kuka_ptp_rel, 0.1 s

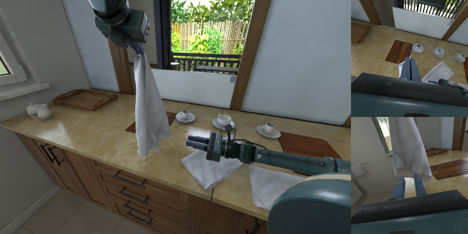R joints -10 76 -16 113 16 25 -132, 462 -266 169, 70 71 -2, 71 -70 -2, 24. L joints 147 -6 -129 64 -40 38 15, 574 -131 496, 67 -44 -60, -62 -78 -11, 2. Torso joints 480. Head -25 31. Camera 111 -38 531, 78 -36 -52, -42 -91 0

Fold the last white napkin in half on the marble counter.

R: PTP_REL {A1 0.71, A2 -3.86, A3 0.32, A4 4.21, A5 -0.44, A6 -8.68, A7 -1.82}
L: PTP_REL {A1 -0.06, A2 -0.09, A3 0.01, A4 -0.14, A5 0.01, A6 0.05, A7 -0.02}
L: GRIP(0.1)
